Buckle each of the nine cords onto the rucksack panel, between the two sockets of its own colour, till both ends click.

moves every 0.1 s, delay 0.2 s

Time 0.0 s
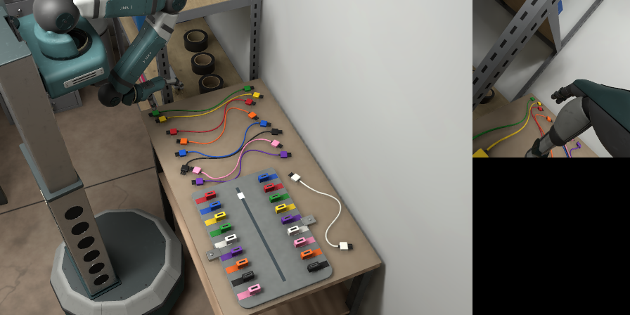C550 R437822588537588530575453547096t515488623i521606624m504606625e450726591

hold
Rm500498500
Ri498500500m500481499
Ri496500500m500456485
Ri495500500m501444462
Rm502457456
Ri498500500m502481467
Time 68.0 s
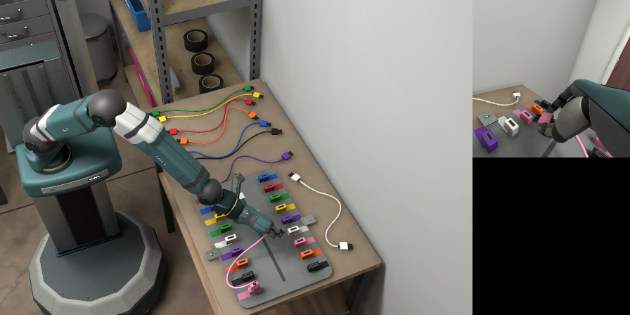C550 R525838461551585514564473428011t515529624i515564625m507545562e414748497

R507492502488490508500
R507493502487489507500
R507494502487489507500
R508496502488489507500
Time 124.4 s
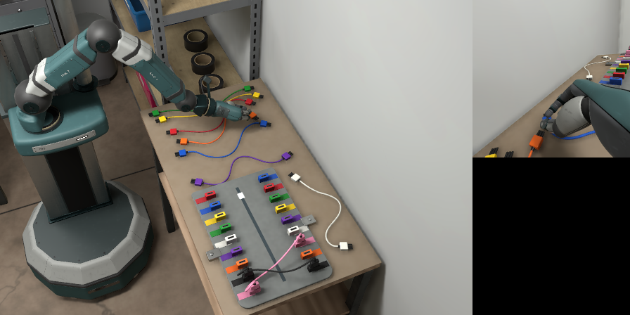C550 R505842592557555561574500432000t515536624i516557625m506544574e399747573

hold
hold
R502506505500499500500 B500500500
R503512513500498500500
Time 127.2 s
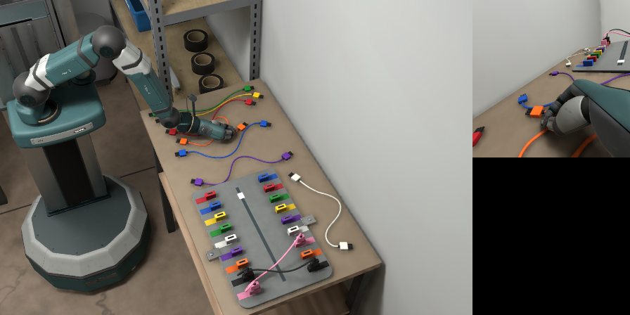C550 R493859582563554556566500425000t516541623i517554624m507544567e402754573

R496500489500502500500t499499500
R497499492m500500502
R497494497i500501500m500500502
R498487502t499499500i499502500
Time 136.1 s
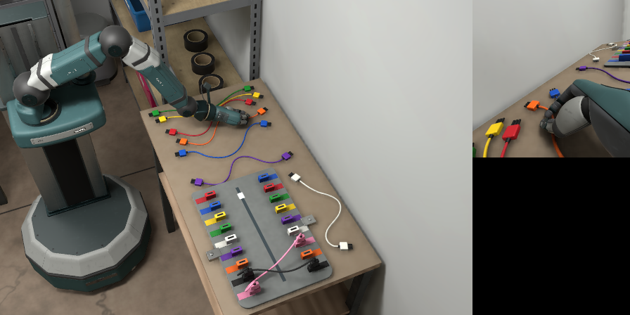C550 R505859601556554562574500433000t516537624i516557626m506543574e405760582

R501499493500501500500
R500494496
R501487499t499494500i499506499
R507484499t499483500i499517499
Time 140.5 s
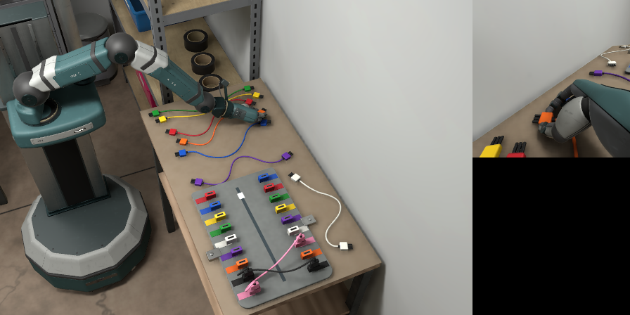C550 R520859603552560561576500435009t516530624i518564625m506544565e408767582

R494478497t504527489i502473489
R491463495t503524491i502476491
R489455494500501501500t501517495i502484495m500501499
R486450493t501514496i502486496
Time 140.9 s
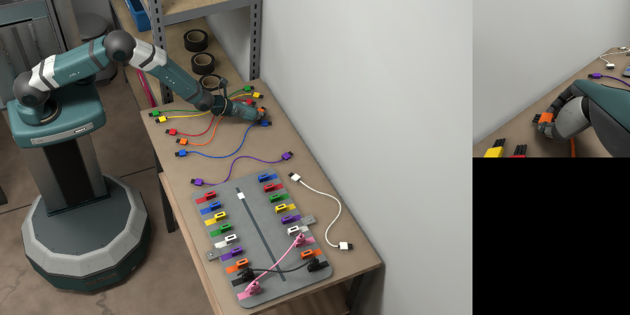C550 R518855603553560560576499435010t517529624i516564625m506545563e407763582

R483449492t501518494i503482494
R480449490499501501500t500515496i502486496
R477449488499501501500t501518494i503482494m500500501
R475451487t501521493i504479492
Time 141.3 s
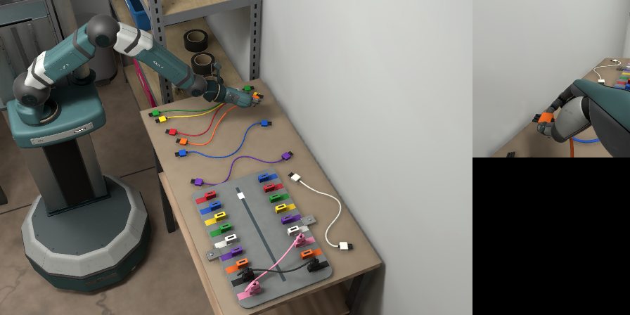C550 R513834599553560560575500434011t518529624i515564625m506545562e396746580

R474453487499502501500t501525491i504476490
R474453486t502527489i505473488
R473453486499502501500t502531487i506471487
R473454486500502501500
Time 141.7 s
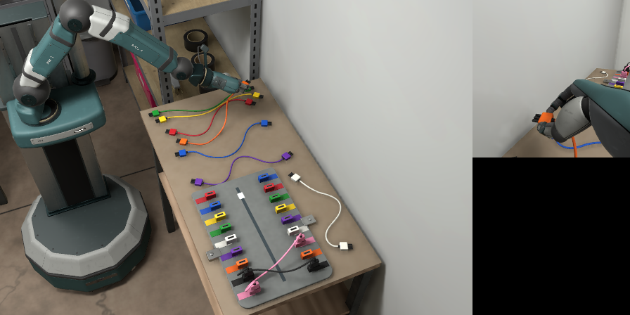C550 R502813593554561558573500432011t518529624i515564625m506545562e380731577

R473454485500502501500
R473453485499502501500
R473453486499502501500
R473454486499502501500
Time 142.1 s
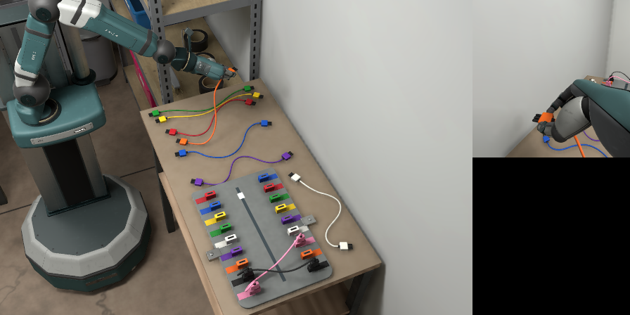C550 R490793587555562556571500430010t518530624i515564625m506545562e361721575

R473454485499503500500
R474453485500503501500
R478454486500503501500t501530488
R496459489499502501500
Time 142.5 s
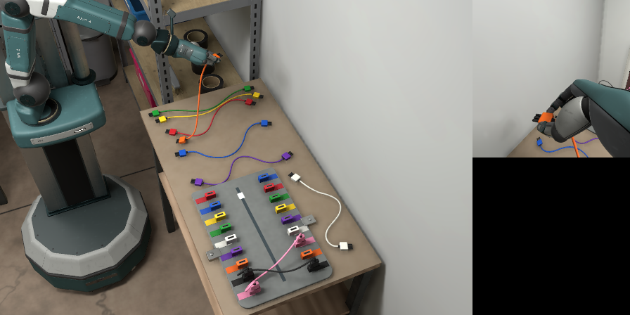C550 R478773581557563553569500427010t518530624i515564625m506545562e343716574

R517467492t500527489i505473489
R535476496t500524491i504476491
R542482500t499519493i503481493
R538485501t500522492i504477491
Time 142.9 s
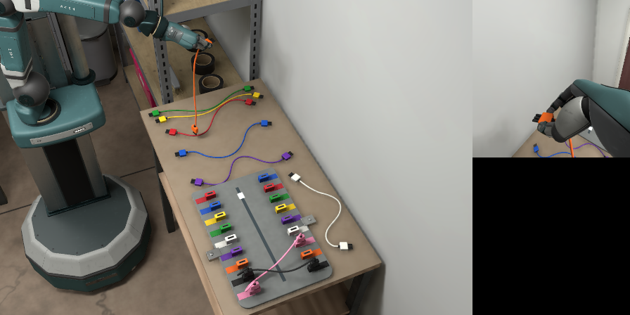C550 R476755576557564551566500425010t517530624i515564625m506545562e337716574

R532487501500500499500t501525490i505474489
R524490501t502528489i505471488
R517493501500500499500t503530488i506470487
R509496500t502527489i504473488
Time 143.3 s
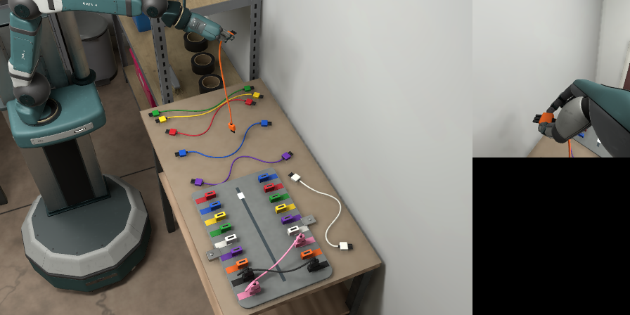C550 R492748576557565551567500426010t516530624i515564625m506545562e353718573

Rt502520493i502480492m500500499
Rt501512497i500487496
Rt504512497
hold
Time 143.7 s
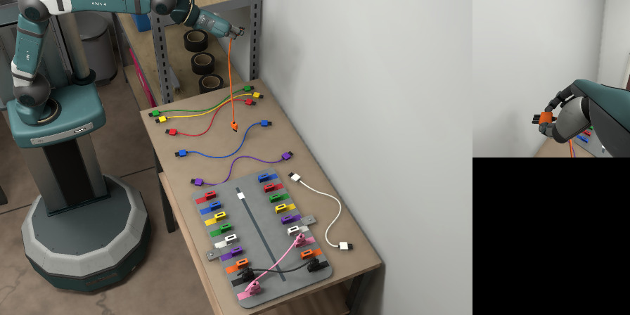C550 R497746576557564551567500426010t513530623i521564625m506545562e358720573

Rm500500501 B502500500
B508500500
B518500500
B530500500
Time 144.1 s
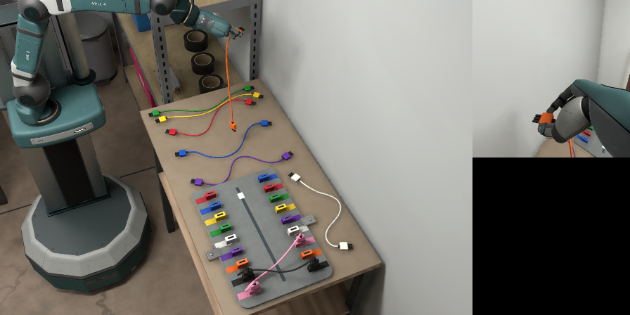C550 R497746576557564551567500426012t516528624i515564625m506545562e358720573

B540500500
B549500500
B556500500
B561500501
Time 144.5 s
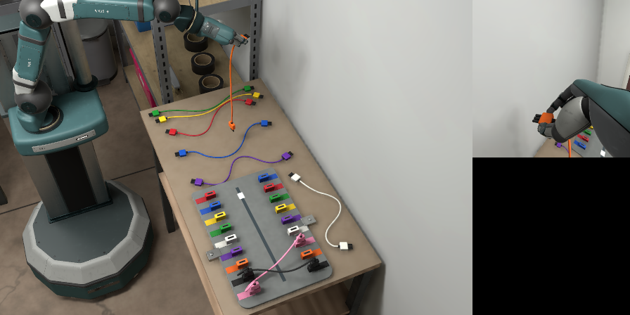C550 R501746565557564551567500426012t516528624i515564625m506545562e362720562

B565500501
B567500501
B567500500
B565500500
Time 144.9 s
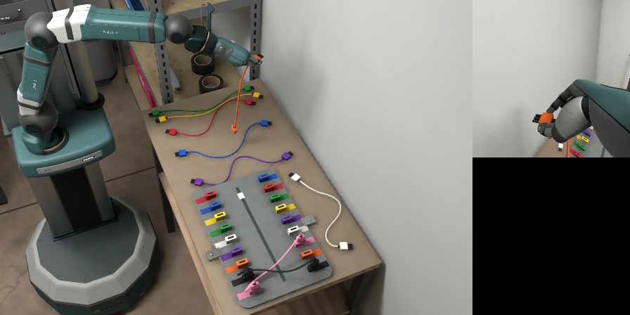C550 R511746541557564551567500426012t516528624i515564625m506545562e372720538

B560500500
B554500500
B548500500
B539500500
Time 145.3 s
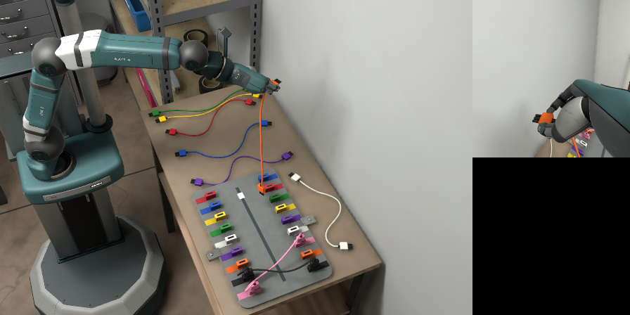C550 R522746515557564552567500426012t516529624i515564625m506545562e383720512

B529500500
B518500500
B508500500
hold
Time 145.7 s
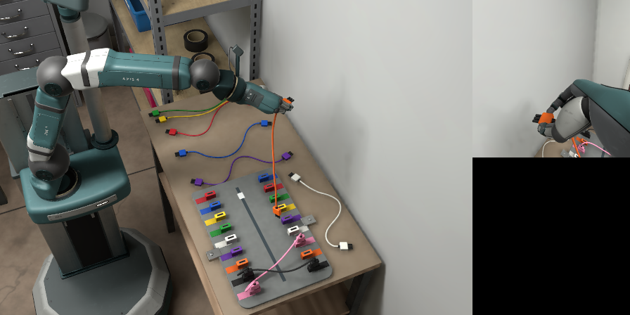C550 R529746498557564552567500426012t516529624i515564625m506545562e389720495

hold
hold
hold
hold
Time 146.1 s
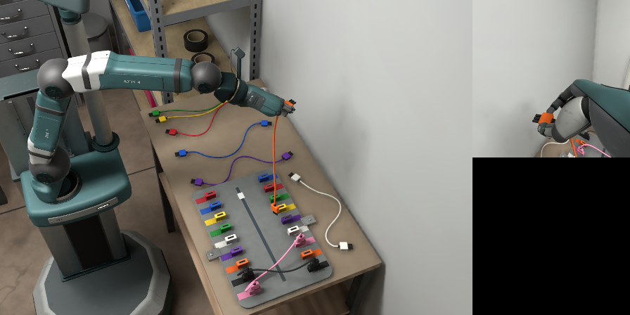C550 R529746497557564551567500426012t516529624i515564625m506545562e390720494

hold
hold
Rt500514496
hold
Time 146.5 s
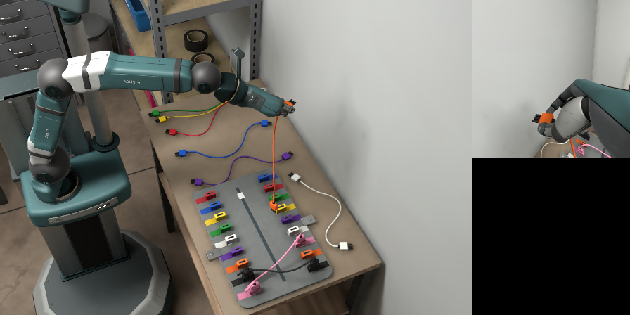C550 R529746497557564551567500426012t516529624i515564625m506545562e390720494

hold
hold
hold
hold
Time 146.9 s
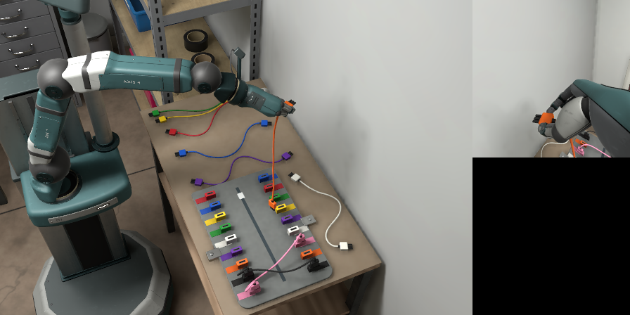C550 R529746497557564551567500426011t515529624i515564625m506545562e390720494

R499515500
R499530500
R499537501
R498536501
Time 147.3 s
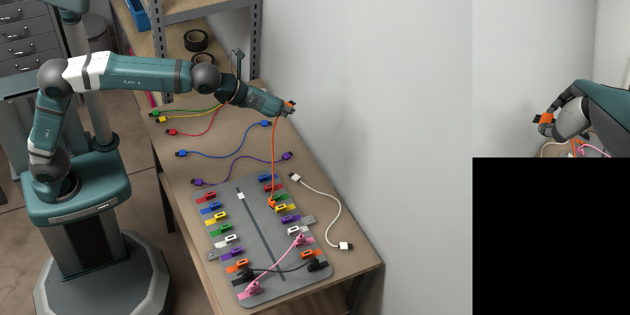C550 R529748497557564551567500426011t515529624i515564625m506545562e390720494

R498531500
R497526499500500501500
R490518495499501501500
R481510489499501501500
